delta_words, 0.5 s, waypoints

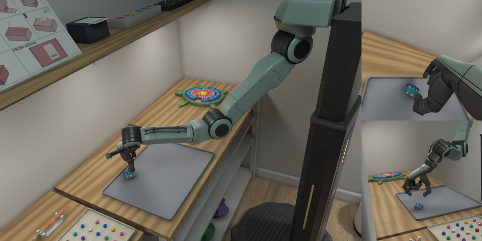R -309 819 959, -1 100 3, -43 -3 90, 35, tips 20 19 135, 21 94 137, 7 52 89, -13 49 80. Base. Camera 893, -5 53 84, 100 9 0

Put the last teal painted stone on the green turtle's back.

R down 29 tipaway 0t501500499i500499499m500500500r500500500 B500500500
